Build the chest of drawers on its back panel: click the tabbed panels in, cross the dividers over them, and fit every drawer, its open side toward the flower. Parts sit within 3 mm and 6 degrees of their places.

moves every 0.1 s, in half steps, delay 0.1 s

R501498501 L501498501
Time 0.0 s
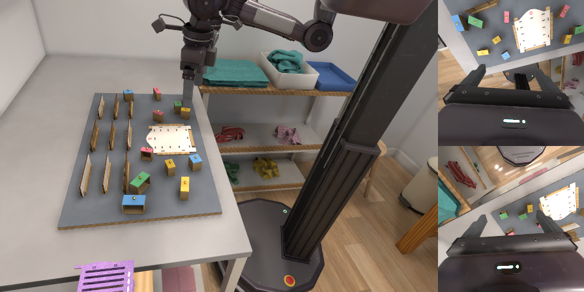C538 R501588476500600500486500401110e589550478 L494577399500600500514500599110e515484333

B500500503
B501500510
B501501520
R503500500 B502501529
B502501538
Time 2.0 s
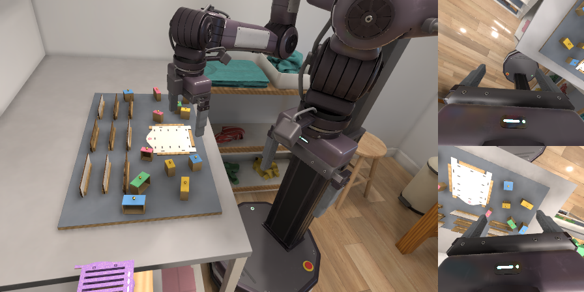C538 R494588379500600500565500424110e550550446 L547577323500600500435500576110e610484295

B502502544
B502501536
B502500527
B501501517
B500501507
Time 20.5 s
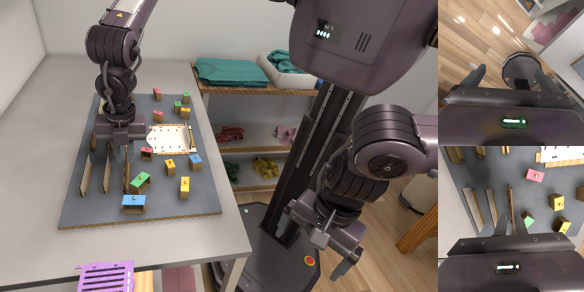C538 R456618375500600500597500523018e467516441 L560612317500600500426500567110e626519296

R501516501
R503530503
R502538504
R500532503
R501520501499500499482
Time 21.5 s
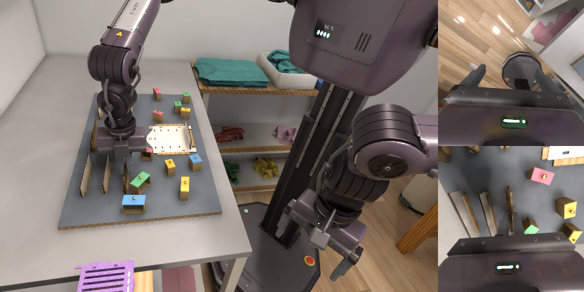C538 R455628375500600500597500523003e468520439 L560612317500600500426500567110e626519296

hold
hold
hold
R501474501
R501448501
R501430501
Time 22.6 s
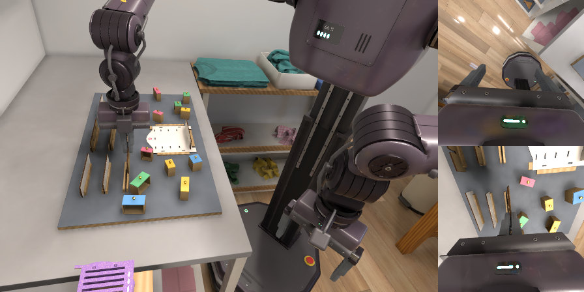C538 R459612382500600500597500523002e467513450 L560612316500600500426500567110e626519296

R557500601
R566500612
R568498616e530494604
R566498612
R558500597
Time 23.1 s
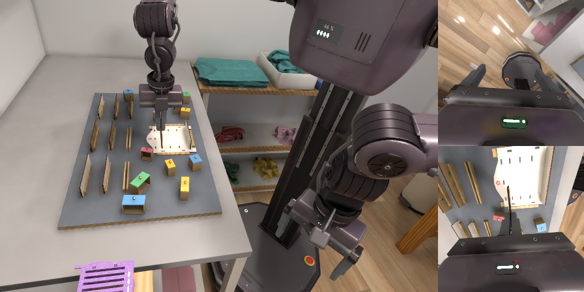C538 R477612412500600499597500523002e475512480 L560612317500600500426500567110e626519296

R549504581
R533514553
R517528529
R508544512
R503554503
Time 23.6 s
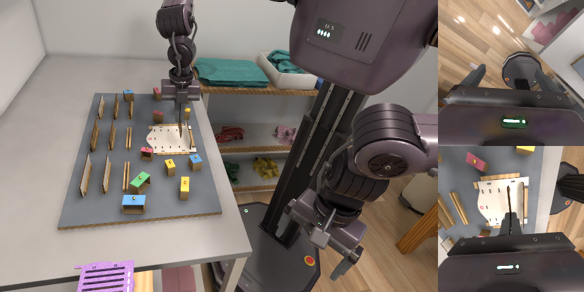C538 R484617426501600500597500523002e481513491 L560612317500600500426500567110e626519296

R501542501
R501522501
R503506500
hold
hold
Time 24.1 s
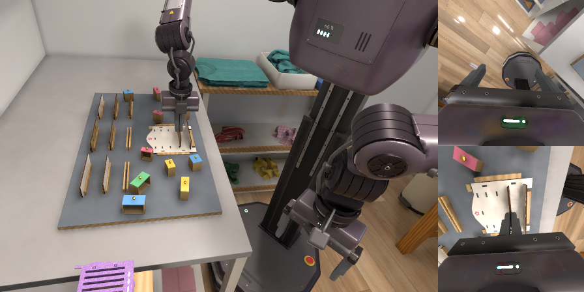C538 R484625426500600500597500523002e479514488 L560612317500600500426500567110e626519296

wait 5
R503500500
hold
hold
hold
R501500501
R501504501
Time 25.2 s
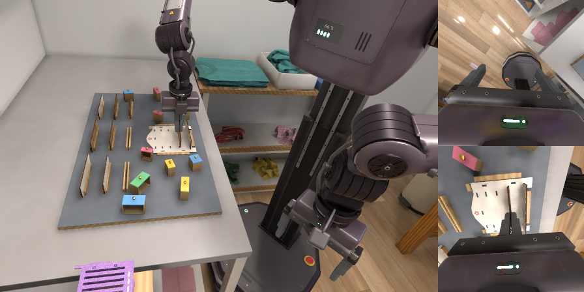C538 R484625425500600500597500523002e479514488 L560612317500600500426500567110e626519296

R501508501
R501512501
R501516501
R503514500
R503514500
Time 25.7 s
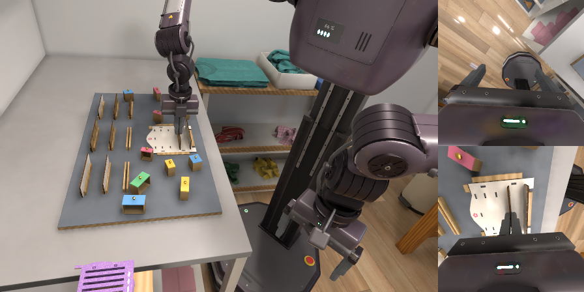C538 R484627426500600500597500523002e478515487 L560612317500600500426500567110e626519296

R503516500500502500500
hold
hold
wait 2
R501506501500500500511
R501500501
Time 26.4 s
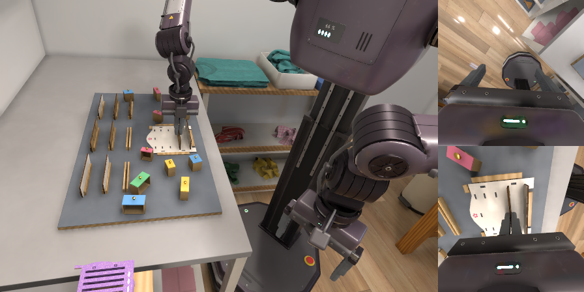C538 R484628425500600500597500522002e478515486 L560612317500600500426500567110e626519296

hold
hold
hold
R504496501
hold
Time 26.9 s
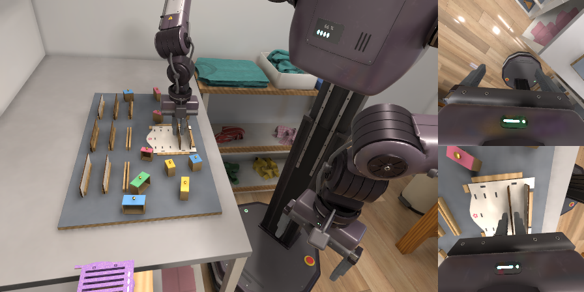C538 R484628425500600500597500522013e478515486 L560612317500600500426500567110e626519296

hold
hold
hold
R501476501
R500454500
R489446498
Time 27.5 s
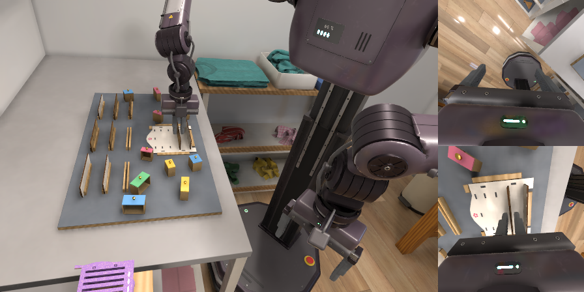C538 R484626425500600500597500523013e479515487 L560612317500600500426500567110e626519296

R471450493500500500505
R441470485
R414492480
R391500473
R378500469e465498443
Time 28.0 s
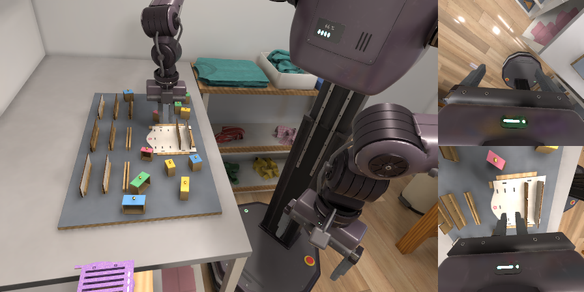C538 R471616422500600500597500522018e479513488 L560612317500600500426500567110e626519296

R373498468e465494434
R374498471e466498424
R381500472
R392504474
R418504481
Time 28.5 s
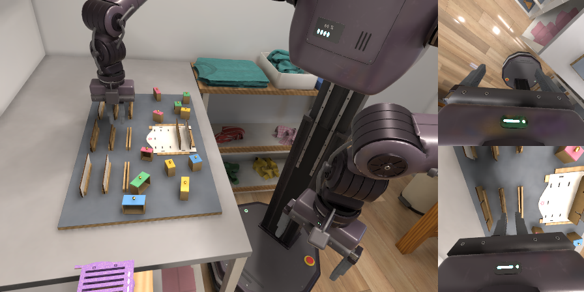C538 R436617414501600500597499523018e470513470 L559612317500600500426500567110e626518296

R447502488
R474502496
R494500500
R501498501
hold
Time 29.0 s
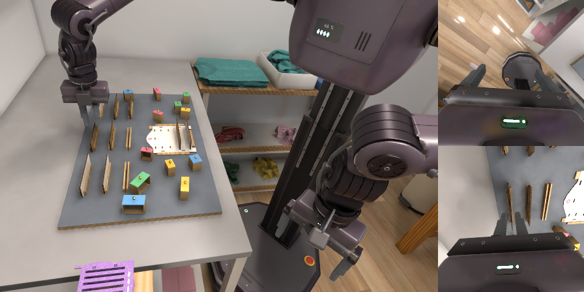C538 R422618411500600500597500523018e468515459 L560612317500600500426500567110e626518296

hold
hold
hold
hold
R503506503
R501516501
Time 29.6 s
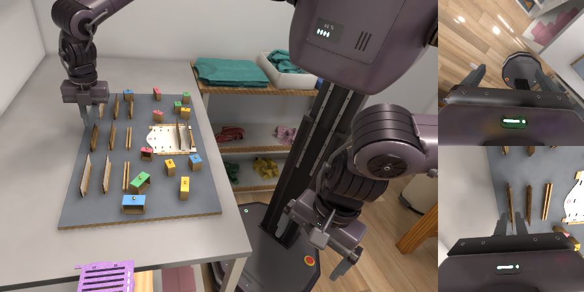C538 R422619411500600500597500522018e468515459 L560612317500600500426500567110e626518296

R501528501
R503538503
R501532501
R503520500500500500482
R504510501
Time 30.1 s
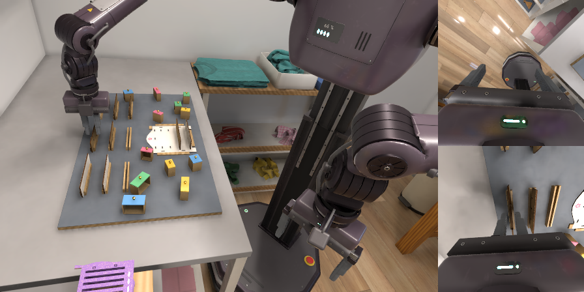C538 R421627411500600500597500522018e468518456 L559612317500600500426500567110e626518296

hold
hold
hold
hold
hold
R503474500
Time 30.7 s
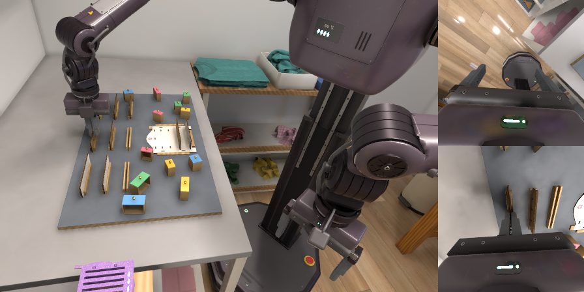C538 R422628411500600500597500522002e468519456 L560612317500600500426500567110e626518296

R503446500
R504428501e498468514
R506428502e501468514
R517452505e502482515
R534482506e506494521
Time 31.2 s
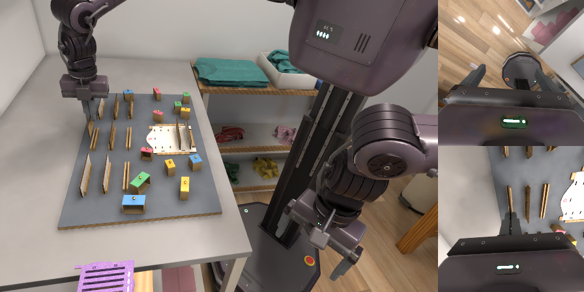C538 R422613411500600500597500522002e468513461 L560612317500600500426500567110e626519296

R562498515e511494539
R591498521e519496560
R615496527
R628498531
R634498530500498500500
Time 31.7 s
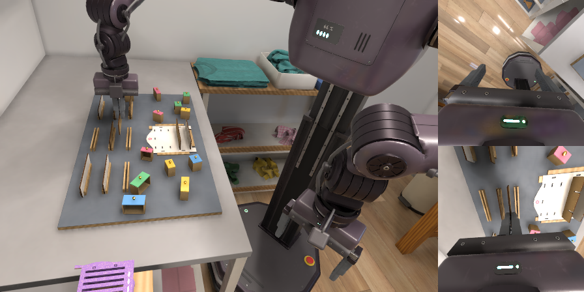C538 R445612417500600500597500522002e472512476 L560612317500600500426500567110e626519296

R628498528
R612500524
R592504520
R560516513
R532530507
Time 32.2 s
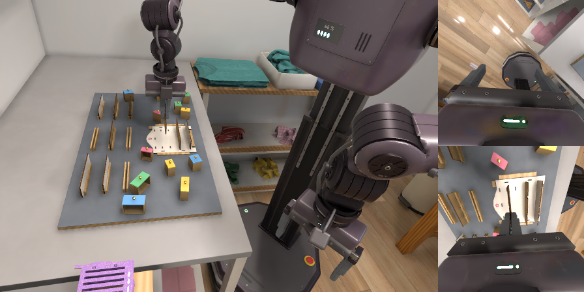C538 R476614424499600500597501523002e480513490 L560612317500600500426500567110e626519296

R514546502
R504552501
R501538501
R503520500
hold
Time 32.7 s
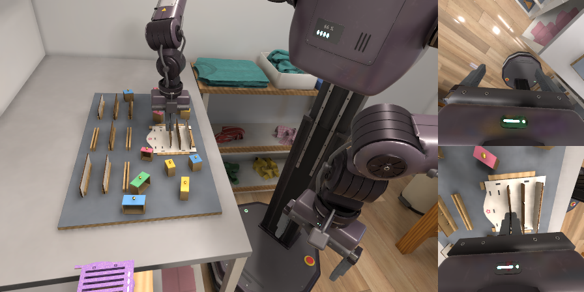C538 R477625424500600500597500523002e478515486 L559612317500600500426500567110e626519296

R501500501
hold
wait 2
R503500500
R503504500500502500500
R501510501
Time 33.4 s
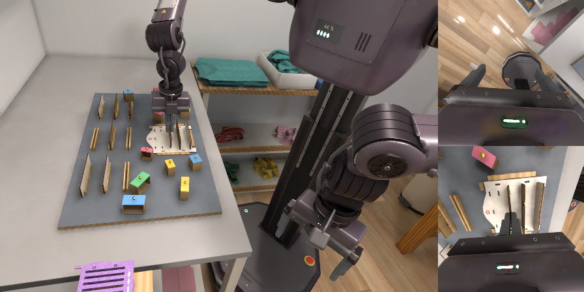C538 R477625424500600500597500523002e478515486 L560612317500600500426500567110e626519296

R501514501
R500514500
R503514500
R503512500
R501514501
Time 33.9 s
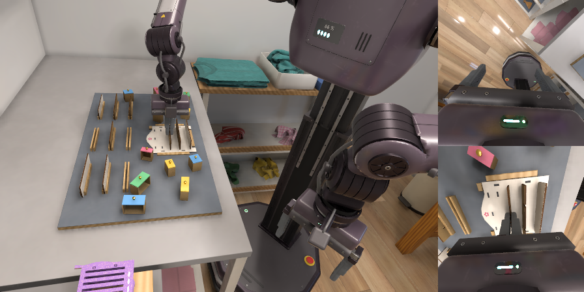C538 R477628424500600500598500522002e477515485 L560612317500600500426500567110e626519296

hold
hold
R501508501500500500511
R501502501
R501500501
hold
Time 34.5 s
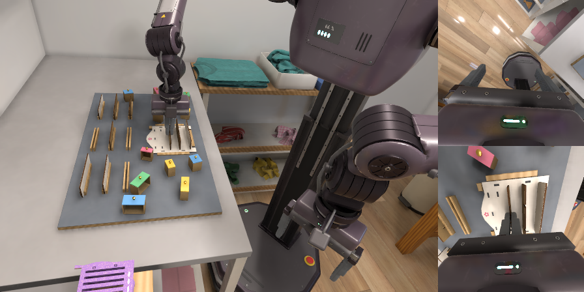C538 R477628424500600500597500522002e477516485 L560612317500600500426500567110e626519296

hold
hold
hold
hold
R503476500
R501452501
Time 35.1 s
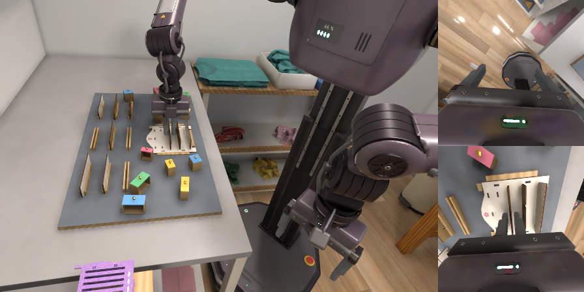C538 R477627424500600500597500522013e478515486 L560612317500600500426500567110e626519296

R491446508
R474450517500500500505
R450470533
R423492547
R403500558
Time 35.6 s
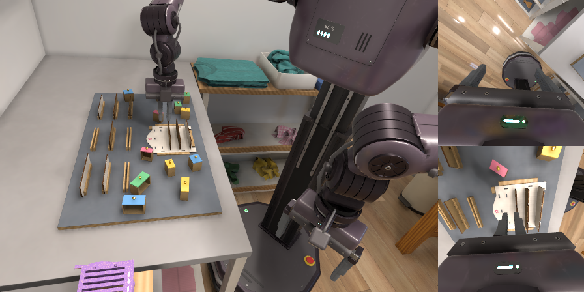C538 R470616428500600500597500522018e482513493 L560612317500600500426500567110e626519296

R391500566
R388500569
R391500566
R399502560
R413504553
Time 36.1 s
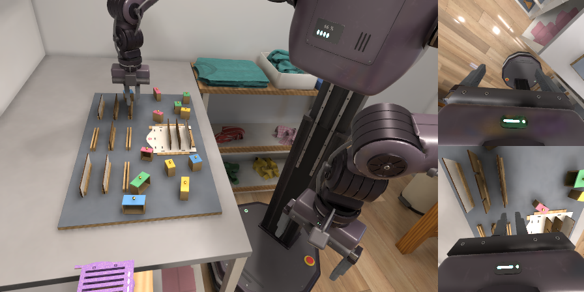C538 R437617447500600500597500522018e483512493 L560612317500600500426500567110e626519296

R436502539
R460500524
R484500512
hold
hold
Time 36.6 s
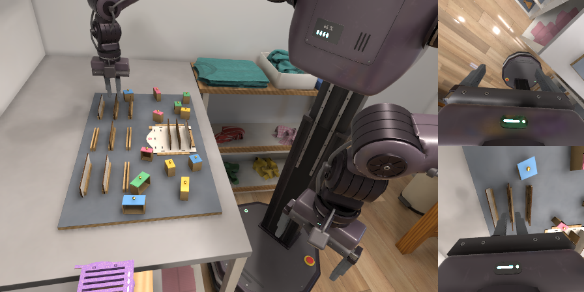C538 R424618455500600500597500522018e480513490 L559612317500600500426500567110e626519296

hold
hold
R503506500
R503516500500498500500
R503530500
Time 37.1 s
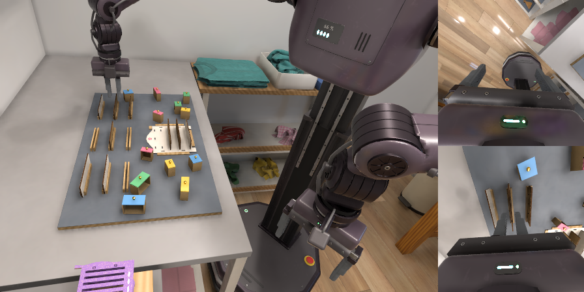C538 R424619455500600500597500522018e480513490 L560612317500600500426500567110e626519296

R503538500
R504532501
R504520501500500500482
R503508500
R503502500
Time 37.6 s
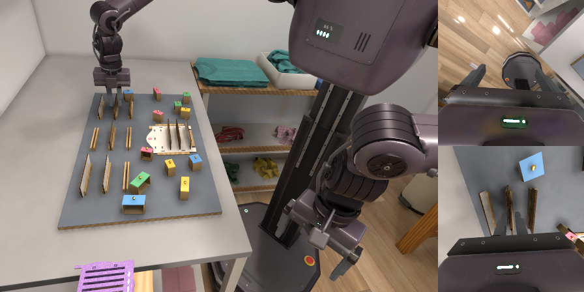C538 R424627455500600500597500523018e478516486 L559612317500600500426500567110e626519296

hold
hold
hold
hold
hold
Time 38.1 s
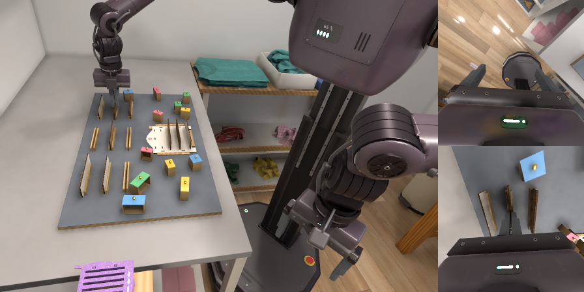C538 R424628455500600500597500523002e478516486 L560612317500600500426500567110e626519296

hold
R503472500
R503446500500500500500
R504430501
R506428500
R514452491
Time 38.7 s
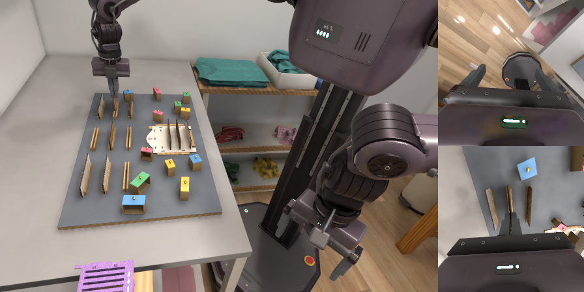C538 R425614455500600500597500523002e481513491 L560612317500600500426500567110e626519296

R527482481
R553496464
R578498449
R597498433
R608498427
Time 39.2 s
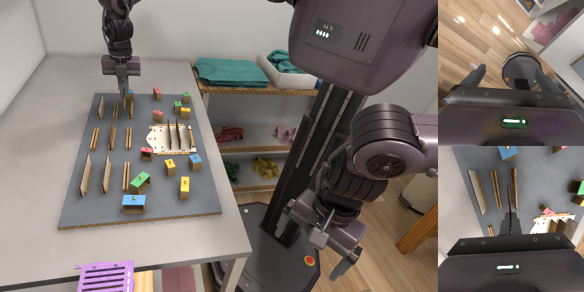C538 R438612445500600500597500523002e484512495 L559612317500600500426500567110e626519296

R610498424
R609500425
R594500436
R576502450
R550514467
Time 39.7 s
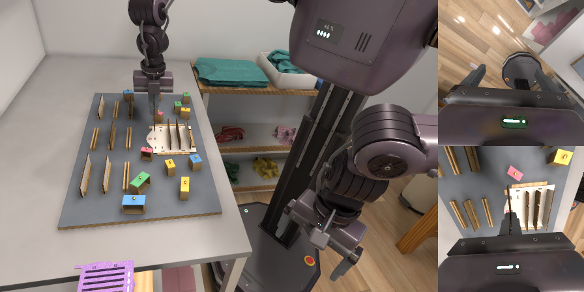C538 R466612426500600500597500523002e482513492 L560612317500600500426500567110e626519296

R529530483
R512546492
R503552500e483506474
R501538501e489504482
R500518500e495506490
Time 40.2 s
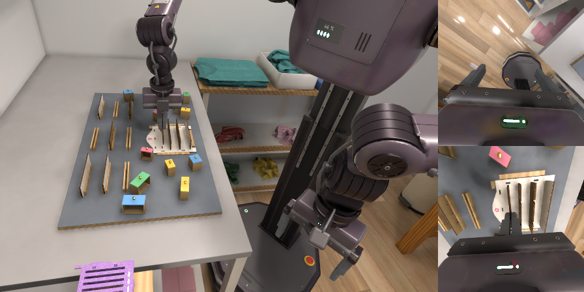C538 R471624422500600500597500523002e477515485 L559612317500600500426500567110e626519296

R503508503e497504495
hold
hold
R503498500
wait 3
R503500500
R501504501
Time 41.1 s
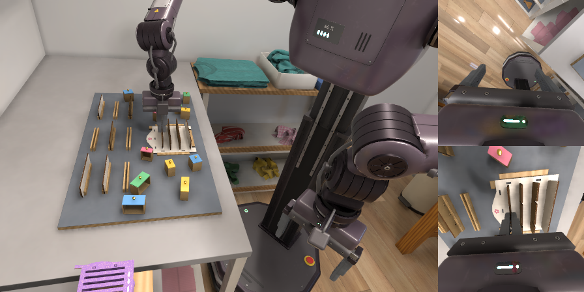C538 R471625422500600500597500523002e477516485 L560612317500600500426500567110e626519296

R501510501
R503514500
R503514500
R501514501
R503514500
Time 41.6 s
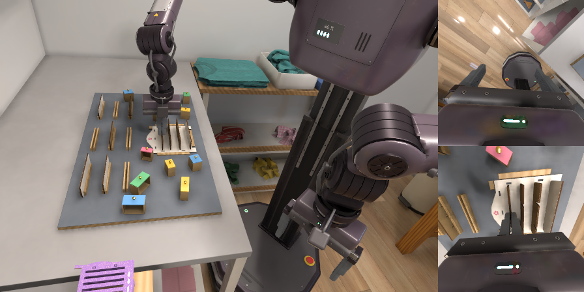C538 R471628422500600500597500523002e477517484 L560612317500600500426500567110e626519296

R503514500
R503516500
hold
hold
hold
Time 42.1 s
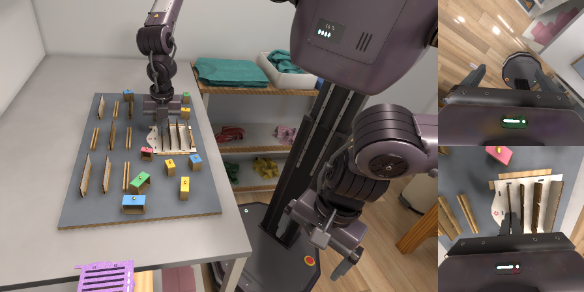C538 R471628422500600500597500523002e476517483 L560612317500600500426500567110e626519296

R501506501500500500511
R501502501
R501500501
hold
R504496501
hold
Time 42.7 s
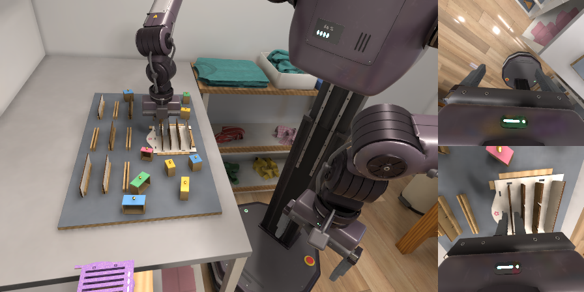C538 R471628422500600500597500523013e477517483 L559612317500600500426500567110e626519296

hold
hold
R500476500
R500454497
R494446489
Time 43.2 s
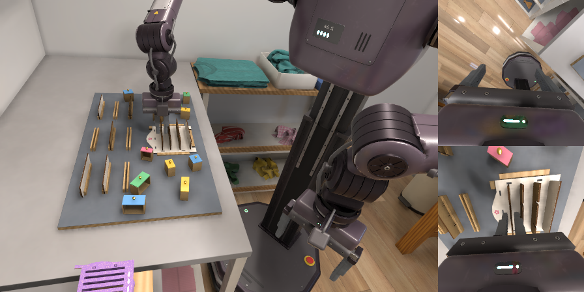C538 R471623422500600500597500523013e478516485 L559612317500600500426500567110e626519296

R484450475500500500505
R464468450
R447490427
R435500408e459508402
R426500397e462504386
